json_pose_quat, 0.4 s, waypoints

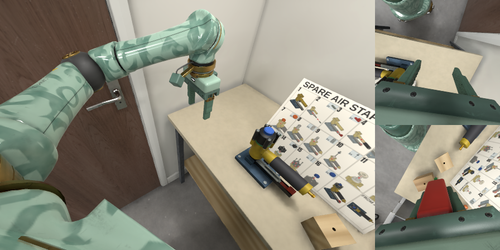R 371 -309 288, 0 0 -100, 93 36 0, 42. L 481 193 244, 0 0 -100, 50 87 0, 73. Base. Camera 130 38 571, 60 33 -73, 49 -87 0
{"right": {"position": [0.371, -0.309, 0.288], "rotation": [0.000, 0.565, 0.825, 0.001], "gripper": 0.042}, "left": {"position": [0.481, 0.193, 0.244], "rotation": [0.001, 0.256, 0.967, -0.001], "gripper": 0.073}, "base": [0.000, 0.000, 0.000]}

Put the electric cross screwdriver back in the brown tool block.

{"right": {"position": [0.321, -0.377, 0.257], "rotation": [-0.002, 0.559, 0.829, -0.001], "gripper": 0.032}}
